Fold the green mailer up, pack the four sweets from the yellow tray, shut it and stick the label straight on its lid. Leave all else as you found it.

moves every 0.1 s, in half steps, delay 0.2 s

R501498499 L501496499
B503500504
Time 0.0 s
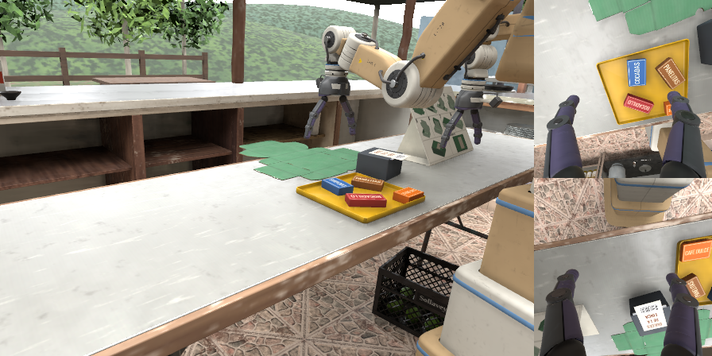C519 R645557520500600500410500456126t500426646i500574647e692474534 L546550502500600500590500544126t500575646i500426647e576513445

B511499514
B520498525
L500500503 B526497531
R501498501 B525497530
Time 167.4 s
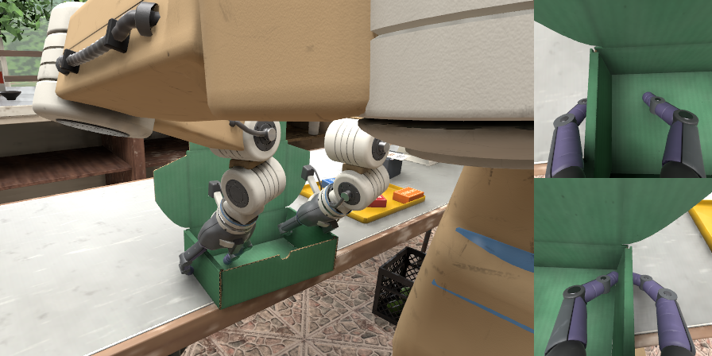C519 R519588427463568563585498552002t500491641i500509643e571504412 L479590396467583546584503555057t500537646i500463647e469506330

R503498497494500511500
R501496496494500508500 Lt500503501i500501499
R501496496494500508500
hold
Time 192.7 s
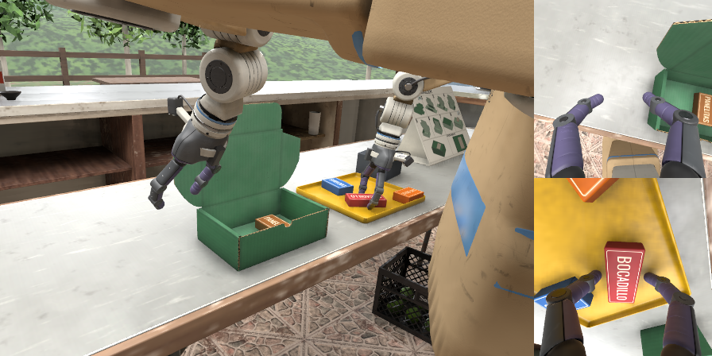C519 R570590483479598498506500400061t500461646i500539646e626493460 L467557393460585534560497580058t500537646i500463647e476484322

Rt500505500i500495500
Rt500505500i500495500
Rt500505500i500495500
Rt500505500i500495500
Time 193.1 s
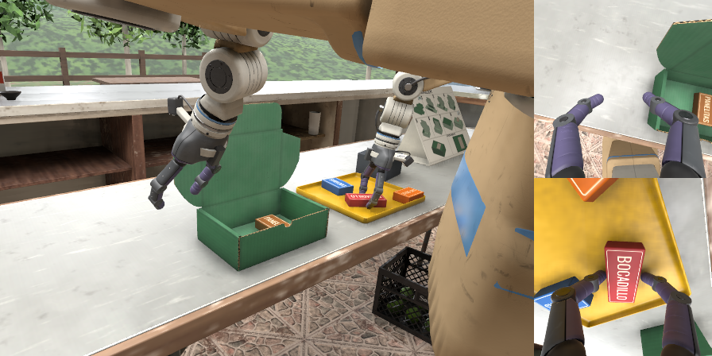C519 R570590483479598498506500400049t500468646i500533646e626493460 L467557393460585534560497580058t500537646i500463647e476484322

Rt500501500i500495500
Rt500499500i500499500
Rt500506498i500492498
Rt500513497i500484496
Rt500517495i500477493
hold
Rt500516495
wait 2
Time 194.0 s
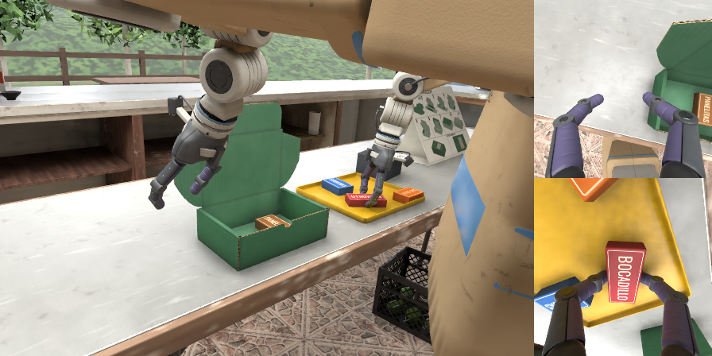C519 R570590483479598499506500400039t500473646i500529646e626493460 L467557393460585534560497580058t500537646i500463647e476484322

R501476496
R499454496
R492434491500504500500
R480428483497508497500
R447440463494516494500
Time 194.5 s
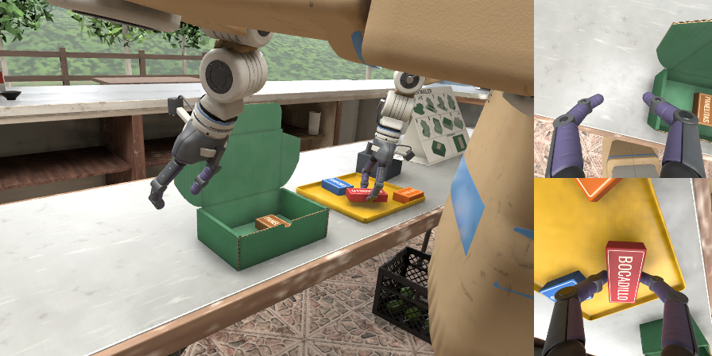C519 R570586483479598499506500400039t500473646i500529646e628492460 L467557393460585534560497580058t500537646i500463647e476484322

R416456443492524491500
R400466433493528490500
R397470430493530490500e385480495
R400472427496528490500e381480485
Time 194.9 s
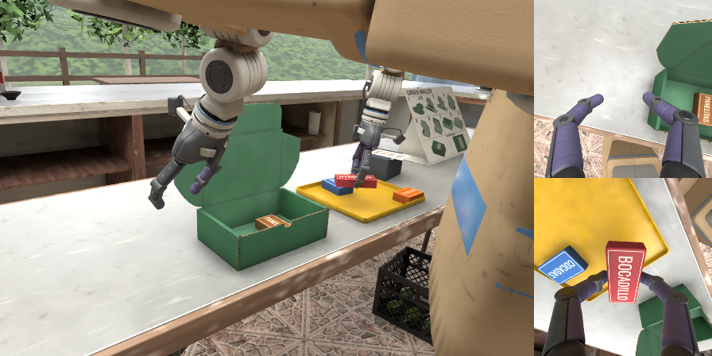C519 R557574475483599497492496400039t500473646i500529646e621487461 L467557393460585534560497580058t500537646i500463647e476484322

R399472426497528491500e380482475
R402476423501530493500e384482465
R405478423503532494500e387478454
R409484421504532496500e389486444
